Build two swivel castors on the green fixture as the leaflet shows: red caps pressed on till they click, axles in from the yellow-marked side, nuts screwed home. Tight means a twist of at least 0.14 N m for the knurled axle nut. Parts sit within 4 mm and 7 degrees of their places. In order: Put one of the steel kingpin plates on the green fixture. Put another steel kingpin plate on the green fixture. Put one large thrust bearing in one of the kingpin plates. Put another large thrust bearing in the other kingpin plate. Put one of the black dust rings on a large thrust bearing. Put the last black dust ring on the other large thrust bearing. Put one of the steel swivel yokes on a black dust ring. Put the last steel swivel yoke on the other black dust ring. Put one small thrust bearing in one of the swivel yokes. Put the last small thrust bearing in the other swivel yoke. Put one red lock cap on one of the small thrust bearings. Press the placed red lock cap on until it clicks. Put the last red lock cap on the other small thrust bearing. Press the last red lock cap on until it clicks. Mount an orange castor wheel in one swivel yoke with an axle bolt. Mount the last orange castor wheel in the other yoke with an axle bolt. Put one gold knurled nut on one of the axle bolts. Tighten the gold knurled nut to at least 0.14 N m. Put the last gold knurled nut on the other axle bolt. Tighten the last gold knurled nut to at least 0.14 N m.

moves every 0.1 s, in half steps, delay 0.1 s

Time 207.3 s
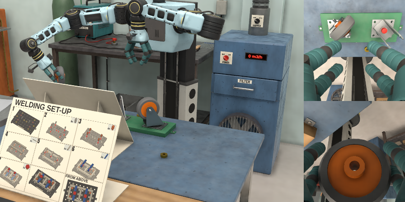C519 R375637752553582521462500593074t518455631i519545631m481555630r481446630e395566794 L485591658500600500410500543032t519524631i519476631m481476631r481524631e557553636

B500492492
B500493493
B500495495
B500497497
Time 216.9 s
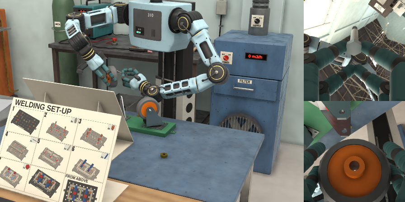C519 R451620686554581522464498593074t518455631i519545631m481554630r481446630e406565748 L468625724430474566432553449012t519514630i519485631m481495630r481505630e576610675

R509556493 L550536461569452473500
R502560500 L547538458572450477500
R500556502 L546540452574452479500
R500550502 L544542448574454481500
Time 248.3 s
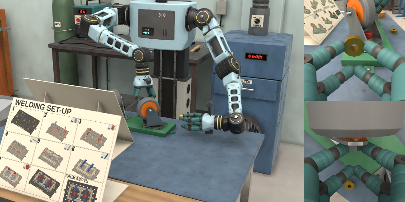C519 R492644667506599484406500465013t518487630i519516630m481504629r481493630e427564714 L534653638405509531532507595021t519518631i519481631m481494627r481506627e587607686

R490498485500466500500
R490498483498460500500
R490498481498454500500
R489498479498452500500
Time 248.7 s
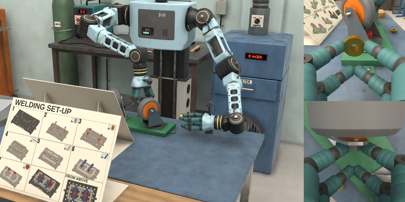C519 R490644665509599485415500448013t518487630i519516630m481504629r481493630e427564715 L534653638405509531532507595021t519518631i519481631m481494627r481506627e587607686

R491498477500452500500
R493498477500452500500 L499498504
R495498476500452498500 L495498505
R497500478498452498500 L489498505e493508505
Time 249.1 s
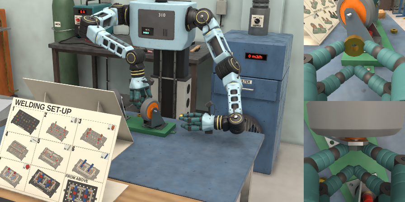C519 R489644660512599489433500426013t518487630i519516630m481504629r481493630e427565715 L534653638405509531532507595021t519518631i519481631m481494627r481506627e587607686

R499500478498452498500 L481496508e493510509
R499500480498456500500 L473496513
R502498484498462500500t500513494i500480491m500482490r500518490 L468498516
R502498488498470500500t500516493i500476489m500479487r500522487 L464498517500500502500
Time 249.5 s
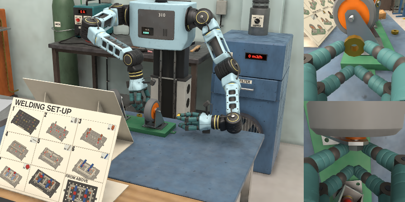C519 R489644656516598492454500411013t518487630i519516630m481504629r481493630e429567714 L531652639405509531532507594021t519518631i519481631m481494627r481506627e587609688

R501498492500478500500t500518491i500472486m500475484r500525484 L460498517
R501498496500486500500t500520490i500469483m500473481r500528481 L460498515
Rt500522488i500466480m500470478r500530478 L462498515
Rt500523487i500465478m500469476r500532476 L470498514
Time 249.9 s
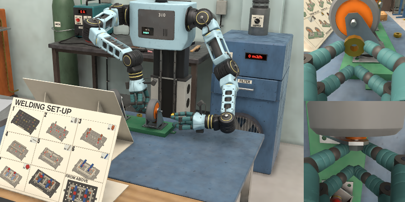C519 R489644655517598494466500406012t518488630i519516630m481504629r481494629e431568713 L524653641405508531532507594021t519518631i519481631m481494627r481506627e586610690

Rr500531477 L477498513
L485496508
hold
L497498504
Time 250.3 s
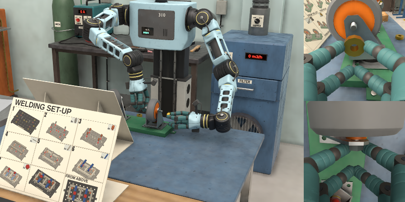C519 R489644655516598494466500406012t518488629i519516630m481504629r481494629e431568713 L521652642405508531532507594021t519518631i519481631m481494627r481506627e586612692

hold
L499498504
hold
L498498502502500500500
L495496505506500497500
L491492507510502497500
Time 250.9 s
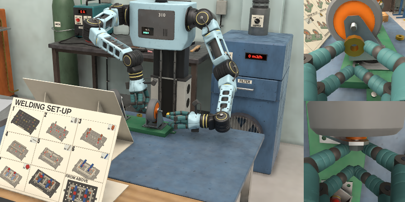C519 R489644655516598494466500406012t518488629i519516630m481504629r481494629e431568713 L520652643405508531532507595021t519518631i519481631m481494627r481506627e586612692

L485486510516504496500
L481482512522506495500
L481482512522506495500
L483484510518506496500
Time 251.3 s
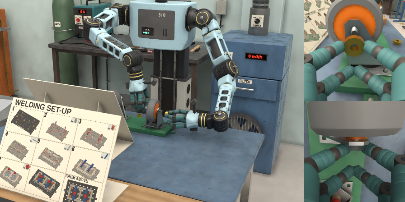C519 R489644655516598494466500406012t518488629i519516630m481504629r481494629e431568713 L518651643406507534534498594021t519518631i519481631m481494627r481506627e586612692

hold
hold
hold
hold
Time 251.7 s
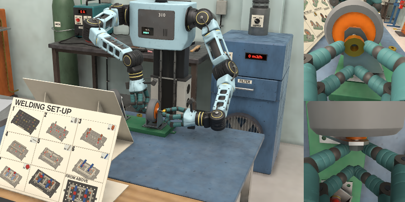C519 R489644655516598494466500406012t518488629i519516630m481504629r481494629e431568713 L516649644407506537536491593021t519518631i519481631m481494627r481506627e585611691

L499498504
hold
L497498504
L495498505
L493498505
L493498507
L493498507
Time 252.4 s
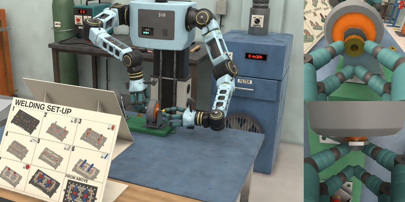C519 R489644655516598494466500406012t518488629i519516630m481504629r481494629e431568713 L516649645407506537536490593021t519518631i519481631m481494627r481506627e585612691

L493498507
L493498505
L491498505
Rt500522489i500464478 L491496505
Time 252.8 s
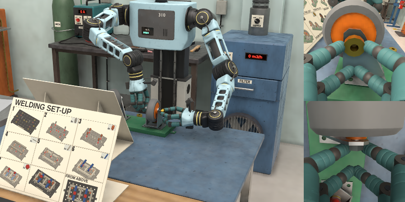C519 R489644655516598494466500406012t518488629i519516630m481504629r481494629e431568713 L514649645407506537536490593021t519518631i519481631m481494627r481506627e585612691

L493496507
L495498507
R500498502
hold
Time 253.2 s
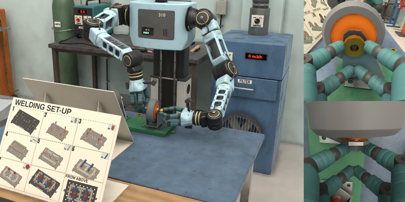C519 R489644655516598494466500406012t518488630i519516630m481504629r481494629e431568713 L514649646407506537536490593021t519518631i519481631m481494627r481506627e585612692

L497498504500500500500t499488496i501517494
hold
hold
L496500501479500509500
L494500497454498518500
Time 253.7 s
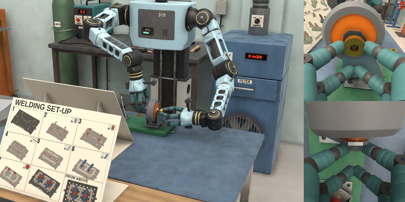C519 R489644655516598494466500406012t518488630i519516630m481504629r481494629e431568713 L513649646407506537536490593021t518518631i519481631m481494627r481506627e585612692

L491498491419498532500
L491494489392498542500
L490490487375496550500e479512507
L490486487368496553500e477514509
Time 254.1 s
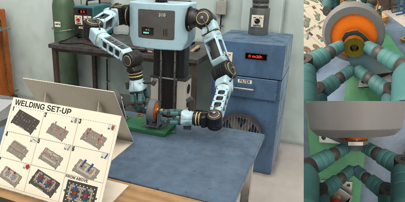C519 R489644655516598494466500406012t518488630i519515630m481504629r481494629e431568713 L513649644406505534534530589021t518518631i519481631m481494627r481506627e584613692

L491484489366496553500e477512507
L491480493366496553500e478510505
L494478497366496553500
L496478501366496553500
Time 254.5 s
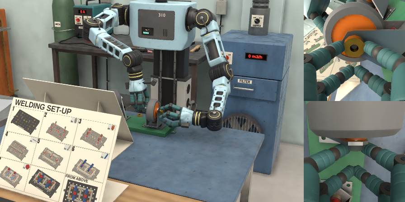C519 R489644655516598494466500406012t518488630i519515630m481504629r481494629e431568713 L512647641405500530513590542021t518518631i519481631m481494627r481506627e580615694

L497478504366496555500
L499478508366496555500
L500478514364494556500
L502482518364494556500
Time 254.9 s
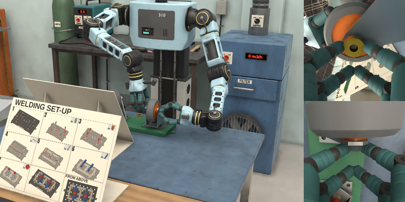C519 R489644655516598494466500406012t518488630i519515630m481504629r481494629e431568713 L512643641405494530484593467021t518518631i519481631m481494627r481507627e578616694

L503484520366496555500e482506504
L503488522366496555500e480504501
L503492524366496555500e482504500
L503498526366496555500e486502502
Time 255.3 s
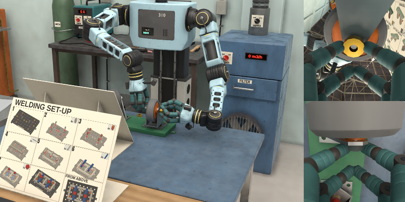C519 R489644655516598494466500406012t518488630i519515630m481504629r481494629e431568713 L513640644407490534464536414021t518517631i519481631m481494627r481507627e576617695

L503502526366496553500e490502501
L503506524366496553500e492502501
L503510522364498554500e492502499
L501514520364498554500e496500499
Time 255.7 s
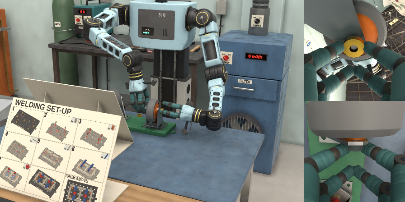C519 R489644655516598494466500406012t518488630i519515630m481504629r481494629e431568713 L514640647409490540468456416021t518518631i519481631m481494627r481507627e575617696

L500516516366498553500e503498496
L500520512366498553500
L497522508366498555500
L495522505366498555500
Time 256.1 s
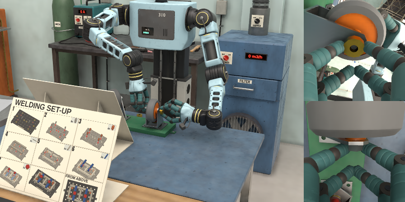C519 R489644655516598494466500406012t518488630i519515630m481504629r481494629e431568713 L514643649410495543488407465021t518518631i519481631m481494627r481507627e576617696

L492520501366498553500
L492518497369496551500
L492514497387498545500
L492510497410498536500t500491497i499513496m500503499r500497499
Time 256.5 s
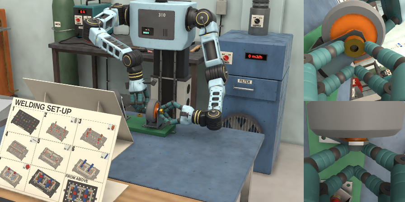C519 R489644654516598494466500406012t518488630i519515630m481504629r481494629e431568713 L514647649409502542520414548021t518518631i519481631m481494627r481507627e576617696

L494506499442500521500t500497499i500505499m500501500r500499500
Lt500501500i500499500m500499500r500501500
L496500502488500503500t500503500i500497500m500497500r500503500
Lt500505500i500495500m500495500r500505500
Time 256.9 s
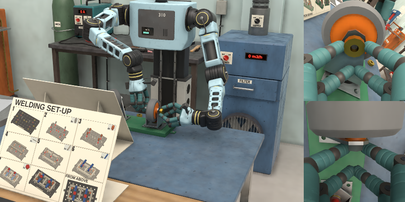C519 R489644655516598494466500406012t518488630i519515630m481504629r481494629e431568713 L514648648409505540531444577022t518519631i519481631m481493627r481507627e575618696

Lt500508500i500491500m500487502r500514502
Rt501521489i499468481m500472479r500529480 L499498504t500506500i500495500m500486503r500514503
Rt501515493i499476488m500479487r500521487 Lt500503500i500498500m500487503r500513503
Rt500510496i499484493m500486493r500514493 Lm500491502r500508502
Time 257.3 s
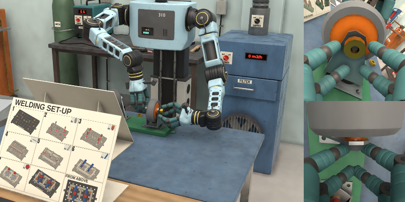C519 R489644654516598494466500406012t518488630i519515630m481504629r481494629e431568713 L513648648409505540531445578037t518526631i519474631m481483629r481517629e575618697

Ri499484493 L501498504511500495500t500499500r500505501
Ri499484493 L505496505533502488500
Ri499483493 L507492507561502476500
L505486509594502462500e497498494
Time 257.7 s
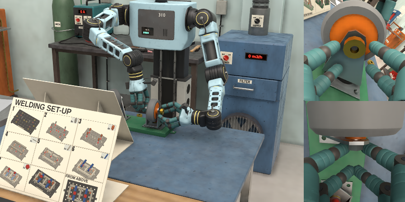C519 R489644655516598494466500406013t518487630i519516630m481504630r481494630e431568713 L513648648409505541530440574036t518526631i519474631m481475631r481525631e576618696

L505482509615502453500e498498496
L503478510627504450500
L501478508630504447500
L500478502632504447500
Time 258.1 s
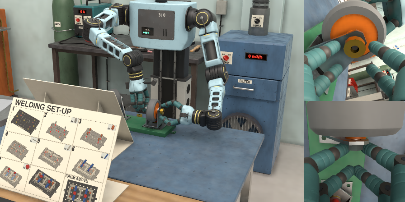C519 R489644654516598494466500406013t518487630i519516630m481504630r481494630e431568713 L514646649410500544512404525036t518526631i519474631m481475631r481525631e576617696

L500478498634504447500
L497478494634504447500
L495480491632504447500
L493484489632504447500e497498494
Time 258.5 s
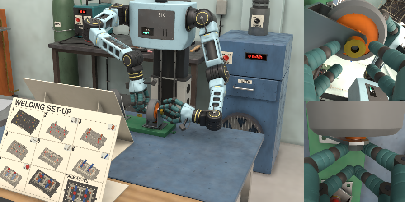C519 R489644654516598494466500406013t518487630i519516630m481504630r481494630e431568713 L515643649410494544486410459036t518526631i519474631m481475631r481525631e577617695

L494488485632504447500e498498496
L492492485632504447500
L492496483632504447500
L492502483634504445500
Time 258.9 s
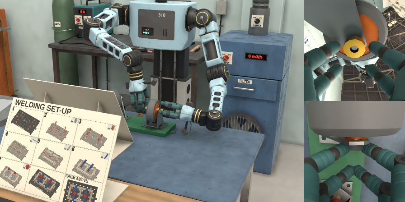C519 R489644654516598494466500406013t518487630i519516630m481504630r481494630e431568713 L513640646408489539464480409036t518526631i519474631m481475631r481525631e577616694

L492506485634504445500
L492508487632504447500
L495512489632502447500
L495514493632502447500e510496497
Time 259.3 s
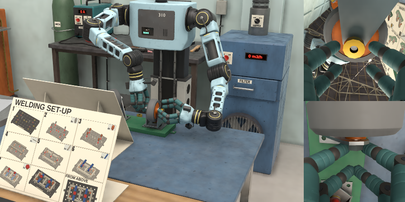C519 R489644654516598494466500406013t518487630i519516630m481504630r481494630e431568713 L512641643406490533468559426036t518526631i519474631m481475631r481525631e579615694

L498518496632504447500e507494495
L498518498632504447500e507494493
L498520502632504447500e511492491
L501518506632504445500e513490492
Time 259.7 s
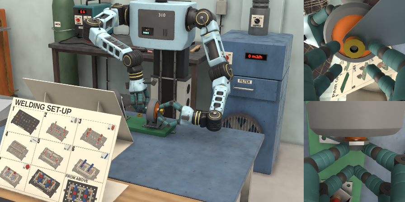C519 R489644654516598494466500406013t518487630i519516630m481504630r481494630e431568713 L511644641404495529493599491036t518526631i519474631m481475631r481525631e581614693

L503516512632504445500
L504514516634504445500
L504514518634504447500
L506510519632502447500
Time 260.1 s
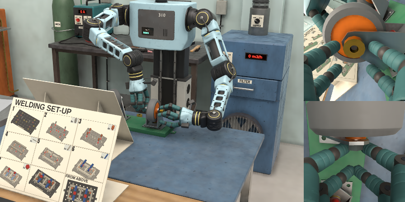C519 R489644654516598494466500406013t518487630i519516630m481504630r481494630e431568713 L512648642405503531522575562036t518526631i519474631m481475631r481525631e584613692

L506506519621502450500
L502500518600502459500
L502498514571502471500
L499498510
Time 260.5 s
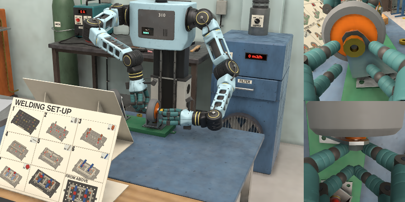C519 R489644654516598494466500406013t518487630i519516630m481504630r481494630e431568713 L513649645406506535535509593036t518526631i519474631m481475631r481525631e586611691

L499498506517502494500
hold
hold
hold
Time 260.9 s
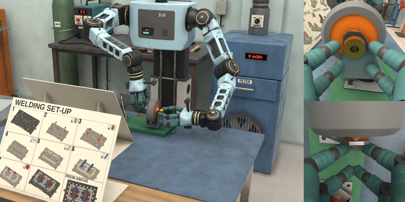C519 R489644654516598494466500406013t518487630i519516630m481504630r481494630e431568713 L513649646407506537536490593036t518526631i519474631m481475631r481525631e587610690

L500498502498498498500
L502498502498498496500t500494500i500506500m500505500r500495500
L504498501498496496500t500488500i500512500m500511500r500489500
L504498501498496496500t500488500i500512500
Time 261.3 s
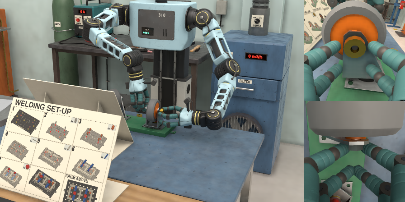C519 R489644654516598494466500406013t518487630i519516630m481504630r481494630e431568713 L513649646407507536536490593034t518525631i519475631m481475631r481525631e587610690

Li500511500m500511500r500489500
Lt500497498i500505498m500501499r500499499
Lt500493496i500512495m500505497r500495497
Lt500489495i500518492m500509495r500491495
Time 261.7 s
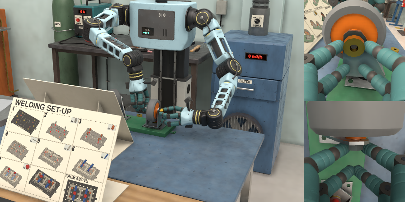C519 R489644654516598494466500406013t518487630i519516630m481504630r481494630e431568713 L513649646407508535534490594024t518520632i519479633m481486630r481514630e589610691

hold
Lt500487496i500519493m500509497r500491497
Li500518493m500504499r500496499
Lm500503499r500497499
hold
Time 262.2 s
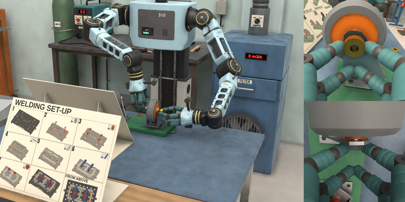C519 R489644654516598494466500406013t518487630i519516630m481504630r481494630e431568713 L513649646407508535534490594022t518519631i519481631m481493627r481507627e589610691

hold
L500498500479500507500t500492498i500511496m500496501r500504501
L498496496454500518500t500494498i500509497m500494502r500506502
L495496491419500530500m500495502r500505502e485512510
L494494487392498540500t500493498i500511497m500498501r500502501
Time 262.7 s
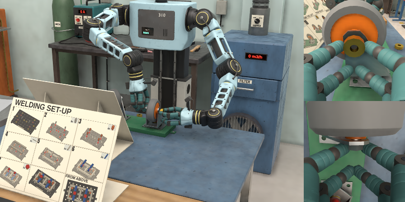C519 R489644654516598494466500406013t518487630i519516630m481504630r481494630e431568713 L513649645406508533534507594023t518519631i519480632m481490628r481510628e589610691

L494490487375498548500t500492498i500513496m500501500r500499500
Ri499484494 L494486487369498551500t500490497i500514495m500503499r500496499
L495482489367498551500t500489497i500516494m500505498r500495498
L495480493365498551500t500488496i500517493m500506497r500494497
